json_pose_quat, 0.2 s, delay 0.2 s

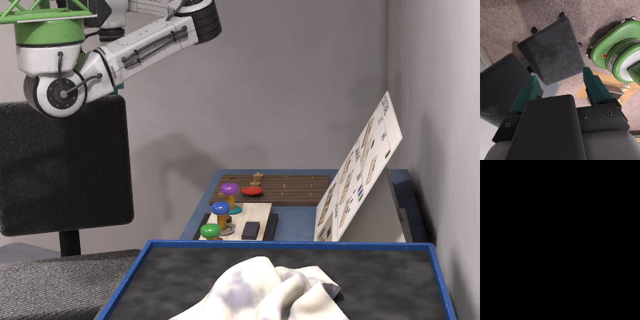R 597 332 224, 0 0 -100, -54 -84 0, 80. Base. Camera -185 -1632 572, 49 83 -26, 86 -51 -3
{"arm": {"position": [0.597, 0.332, 0.224], "rotation": [0.001, -0.959, 0.283, 0.001], "gripper": 0.080}, "base": [0.000, 0.000, 0.000]}

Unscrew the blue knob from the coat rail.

{"arm": {"position": [0.663, 0.256, 0.209], "rotation": [0.000, -0.808, 0.589, -0.002], "gripper": 0.054}}
